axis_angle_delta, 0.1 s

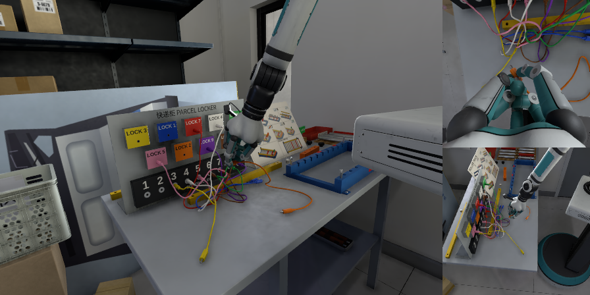R 472 326 169, 32 31 -90, -47 -77 -43, 25, tips 0 17 121, 12 -1 145, -15 -21 75, 13 -15 97, -11 -1 146. Base. Camera -130 504 386, 94 -23 -27, -26 -96 -7

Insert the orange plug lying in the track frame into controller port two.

position: 0.1 2.6 0.3; rotation: 0.29 -0.31 -0.91 8.3; gripper: 3.2; thumb: 0.0 1.1 -1.8; index: -1.5 0.2 -1.0; middle: 0.2 0.3 1.5; ring: -0.1 -0.2 -0.4; little: 1.6 0.2 -1.0
base: 0.0 0.0 0.0
